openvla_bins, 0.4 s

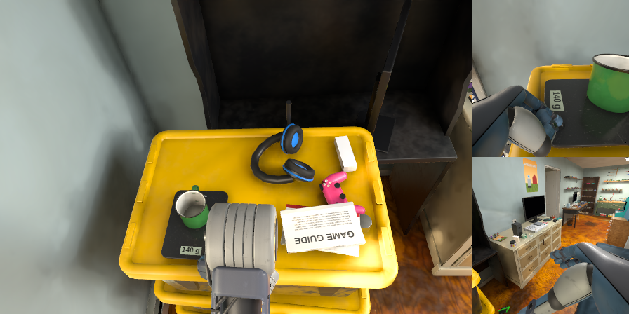R 287 519 272, 1 -22 98, 98 -18 -5, 81, tips 13 -10 103, 18 89 104, 3 90 105, -11 90 102. L -73 262 965, -10 -17 98, 96 -26 5, 0, tips 18 -37 68, 15 -37 103, 5 -37 63, -8 -34 55. Camera 1963, -12 -60 -79

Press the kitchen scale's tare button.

128 128 128 128 128 128 255 128 128 128 128 128 128 128 128 128 128 128 128 127 122 118 128 128 128 0 128 128 128 128 127 128 128 128 128 128 128 128
